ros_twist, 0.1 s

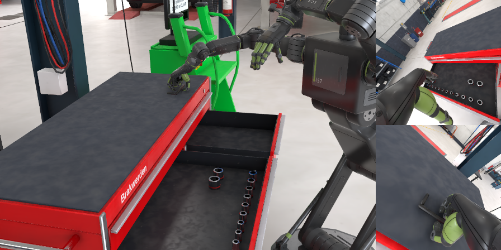R 393 -634 963, 1 0 -100, 74 -68 1, 14, tips 17 27 106, 17 67 107, 6 43 75, -10 40 66, -22 39 59. L 358 -46 1221, 0 0 -100, -100 0 0, 96, tips 15 12 123, 21 -106 124, 4 -106 125, -13 -107 122, -28 -104 102. Camera 1309 1098 1606, -45 -81 -38, -87 49 -3

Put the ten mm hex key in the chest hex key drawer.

right_twist: {linear: {x: 0.001, y: -0.002, z: 0.009}, angular: {x: 0.00, y: 0.00, z: 0.00}}
right_gripper: {position: 0.011}
right_thumb: {thumb_x: 0.003, thumb_y: 0.047, thumb_z: -0.002}
right_index: {index_x: -0.001, index_y: -0.041, index_z: -0.001}
right_middle: {middle_x: 0.000, middle_y: 0.000, middle_z: 0.000}
right_ring: {ring_x: 0.000, ring_y: 0.000, ring_z: 0.000}
right_little: {little_x: 0.000, little_y: 0.000, little_z: 0.000}
left_twist: {linear: {x: 0.000, y: -0.005, z: 0.000}, angular: {x: 0.00, y: 0.00, z: 0.00}}
left_gripper: {position: 0.096}
left_thumb: {thumb_x: 0.000, thumb_y: 0.000, thumb_z: 0.000}
left_index: {index_x: 0.000, index_y: 0.000, index_z: 0.000}
left_middle: {middle_x: 0.000, middle_y: 0.000, middle_z: 0.000}
left_ring: {ring_x: 0.000, ring_y: 0.000, ring_z: 0.000}
left_little: {little_x: 0.000, little_y: 0.000, little_z: 0.000}
